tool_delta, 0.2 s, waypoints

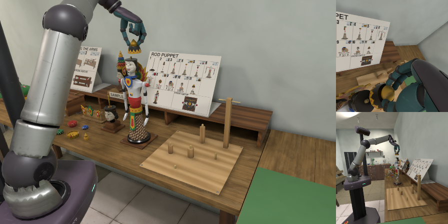R -144 131 974, 0 100 0, 99 0 17, 24, tips 15 26 124, 24 66 125, 6 65 125, -10 43 56, -22 42 51. Base. Camera 592, -2 42 91, 100 4 0

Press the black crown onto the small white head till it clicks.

R514488508500500501486t502520494i499491497m500492497r500500500l501498502 B500500500
